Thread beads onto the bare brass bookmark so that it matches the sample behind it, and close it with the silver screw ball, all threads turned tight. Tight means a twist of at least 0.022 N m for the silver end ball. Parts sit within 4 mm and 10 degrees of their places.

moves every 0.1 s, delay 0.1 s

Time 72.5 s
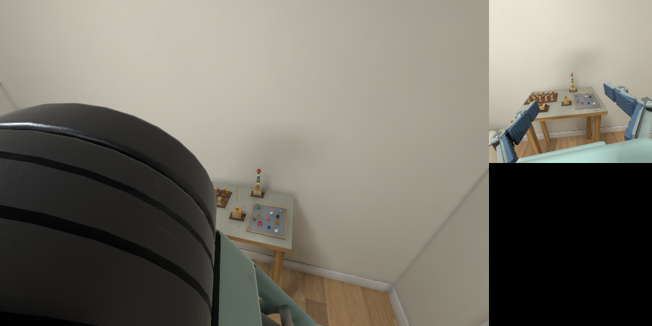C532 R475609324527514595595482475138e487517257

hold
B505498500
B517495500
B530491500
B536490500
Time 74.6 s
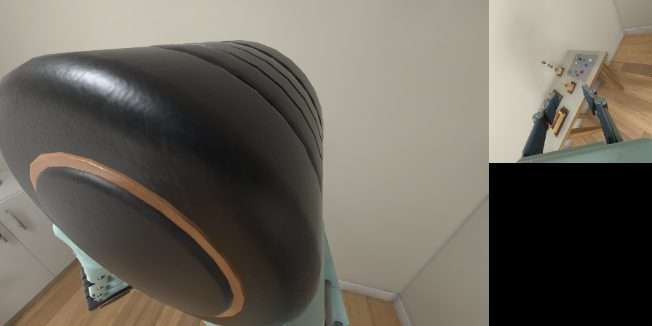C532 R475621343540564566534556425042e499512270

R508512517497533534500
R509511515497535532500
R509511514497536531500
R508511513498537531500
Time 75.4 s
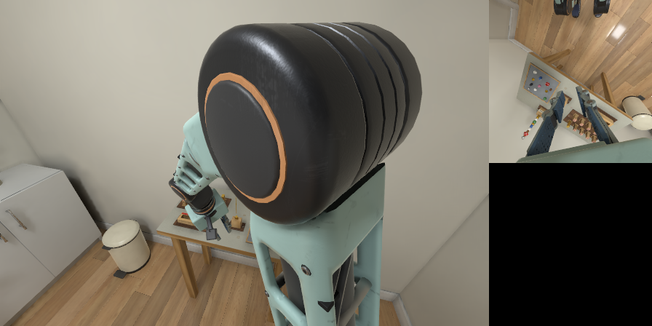C532 R482631355511596525410520461030e510510278

R508509511495541525500
R507509512494541524500e502502511
R508509512493542523500e501502512
R509509511492542523500e503503514
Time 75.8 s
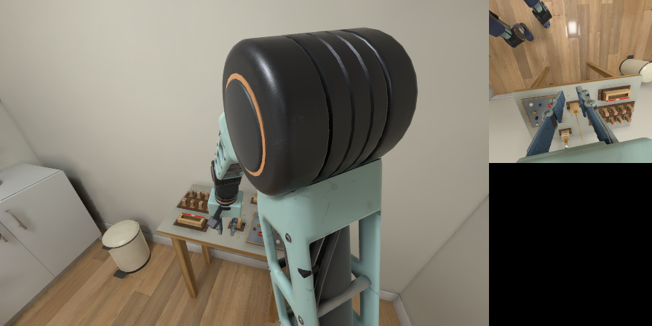C532 R485635360488598516404484523030e511511284

R510509511492543522500e505503516
R511510510491542522500e505504518
R511511509490541522500
R511511510489541522500
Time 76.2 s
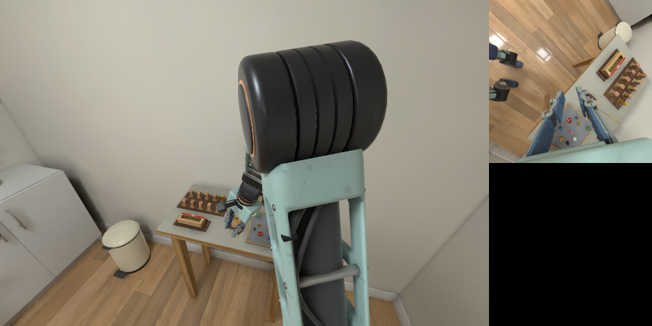C532 R490640365466592517447466577030e512513291

R511511510488541522500
R512511511488541522500
R514512511488541523500
R516512512489540523500
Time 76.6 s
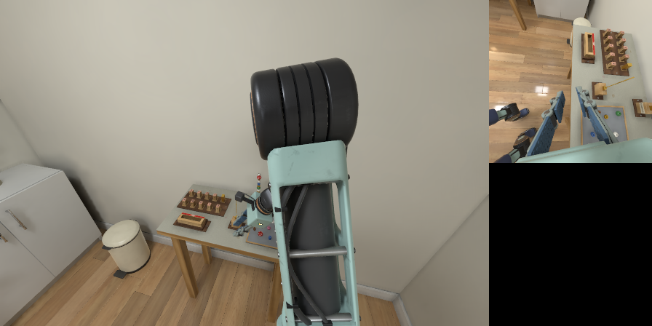C532 R495645370449582527514477596030e515517302

R517511512490538522500
R514508510493530517500
R510505507495521512500
R506503503497511506500
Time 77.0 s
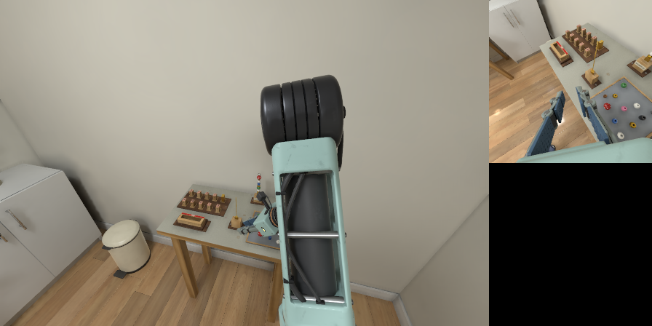C532 R502649374444571543560498580030e519521311

hold
R500501500500500500500
hold
hold
